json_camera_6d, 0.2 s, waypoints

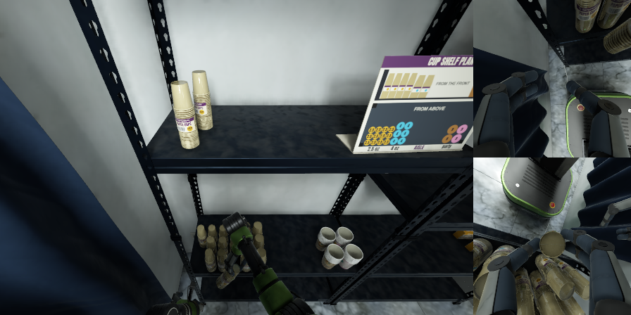R -4 484 776, -23 96 14, -80 -11 -59, 31, tips 0 -25 145, 12 21 146, -12 25 146. L -197 570 717, -23 38 89, 94 32 11, 44, tips 0 31 145, 12 -30 147, -12 -30 147. Base. Head 0 38. Camera 1597, 0 -79 -62
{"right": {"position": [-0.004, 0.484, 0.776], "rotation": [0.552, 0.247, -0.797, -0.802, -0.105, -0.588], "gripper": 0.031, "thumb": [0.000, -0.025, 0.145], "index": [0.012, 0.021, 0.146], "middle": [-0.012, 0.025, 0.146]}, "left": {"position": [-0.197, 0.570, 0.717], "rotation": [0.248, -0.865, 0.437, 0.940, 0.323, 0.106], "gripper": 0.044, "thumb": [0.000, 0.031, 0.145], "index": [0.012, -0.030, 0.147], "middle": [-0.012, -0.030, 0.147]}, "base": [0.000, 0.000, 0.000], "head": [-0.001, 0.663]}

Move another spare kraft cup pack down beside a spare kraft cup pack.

{"right": {"position": [-0.005, 0.478, 0.779], "rotation": [0.644, 0.168, -0.746, -0.763, 0.082, -0.641], "gripper": 0.017, "thumb": [0.000, -0.011, 0.141], "index": [0.012, 0.011, 0.143], "middle": [-0.012, 0.014, 0.143]}, "left": {"position": [-0.196, 0.570, 0.717], "rotation": [0.248, -0.865, 0.437, 0.940, 0.323, 0.106], "gripper": 0.045, "thumb": [0.000, 0.031, 0.145], "index": [0.012, -0.030, 0.147], "middle": [-0.012, -0.030, 0.147]}, "base": [0.000, 0.000, 0.000], "head": [-0.001, 0.664]}
